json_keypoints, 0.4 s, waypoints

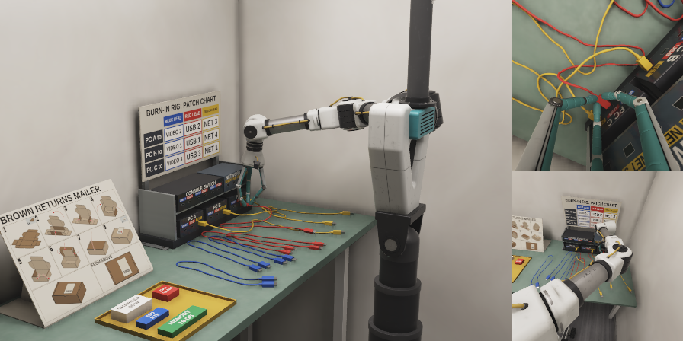R 718 -423 58, 11 2 -99, 98 18 11, 9, tips 0 -7 199, 14 8 201, -9 4 201. Base. Camera -510 1583 781, 50 -83 -25, -86 -51 0
{"arm": {"points": [704.6, -425.6, 177.6, 703.9, -425.7, 56.7, 732.2, -420.5, 60.0], "thumb": [0.0, -6.7, 199.4], "index": [13.9, 7.6, 201.2], "middle": [-9.3, 3.9, 201.3]}, "base": [0.0, 0.0, 0.000]}

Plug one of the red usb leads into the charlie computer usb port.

{"arm": {"points": [706.2, -425.6, 177.7, 703.5, -426.0, 56.5, 736.9, -420.0, 60.5], "thumb": [0.0, 12.1, 192.1], "index": [-11.8, 0.7, 191.3], "middle": [16.9, 0.8, 190.4]}, "base": [0.2, 0.1, 0.000]}
